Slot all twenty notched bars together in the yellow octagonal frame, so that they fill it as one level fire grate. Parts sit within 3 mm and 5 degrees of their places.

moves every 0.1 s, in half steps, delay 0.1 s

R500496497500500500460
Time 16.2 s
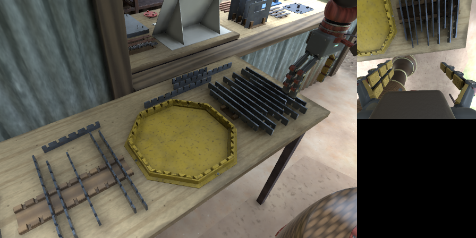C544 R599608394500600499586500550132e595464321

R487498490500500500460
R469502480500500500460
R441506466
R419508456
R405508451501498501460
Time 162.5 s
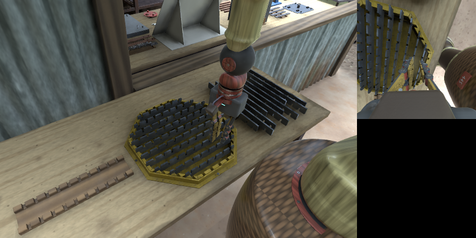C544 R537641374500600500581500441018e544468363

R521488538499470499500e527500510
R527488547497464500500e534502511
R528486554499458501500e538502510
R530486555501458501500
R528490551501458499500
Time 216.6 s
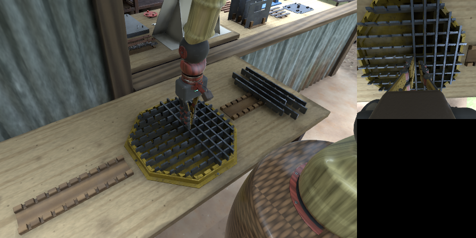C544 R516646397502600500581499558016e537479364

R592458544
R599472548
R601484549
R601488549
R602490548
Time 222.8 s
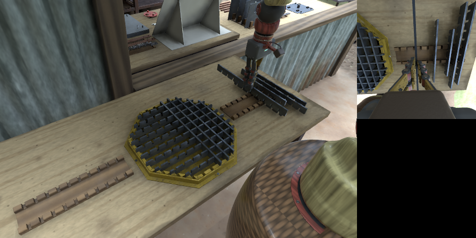C544 R569636437501600500581499558005e572479376

R411494434
R411490434
R411492434
R409496435
R409500432
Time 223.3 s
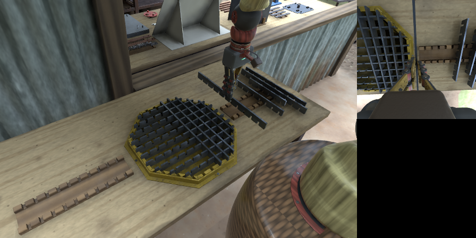C544 R547636420501600501581499558005e559475368

R409496435501500501500
R411494434
R412496435
R411498434
R411500437
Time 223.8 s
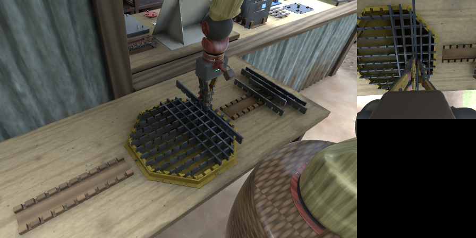C544 R524636404501600502581498558005e544473359

R416508439
R426520446
R450528465
R473528482500500503500
R493518493
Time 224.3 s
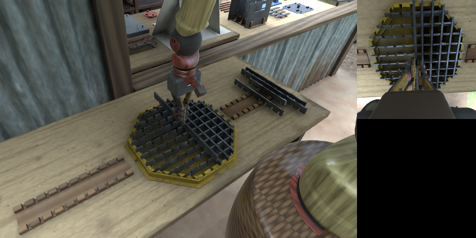C544 R505642391501600502581498558005e532477356

R501504499
hold
hold
hold
hold
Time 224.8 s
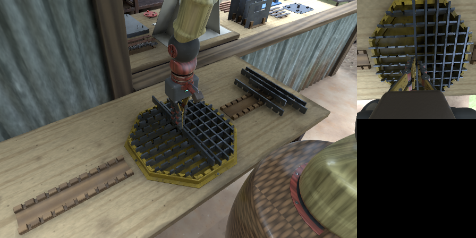C544 R505644391500600502581498558005e532478356

R504494501
hold
hold
hold
hold
